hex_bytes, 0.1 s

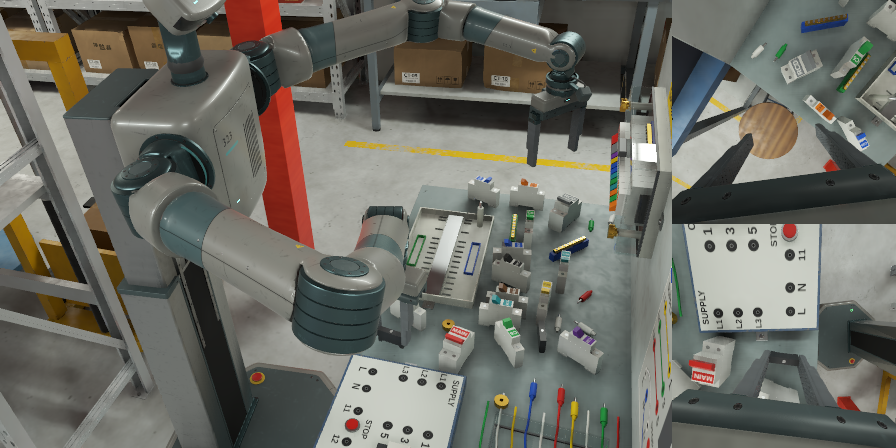R 19 929 863, -1 100 1, -88 -1 48, 51. L 447 866 1355, 0 100 0, -90 0 -44, 114. Base. Camera 977, -6 61 79, 100 9 0

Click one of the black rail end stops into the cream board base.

77981271D7FA7FD8F1B2B8038057FC8008008001C2800800800
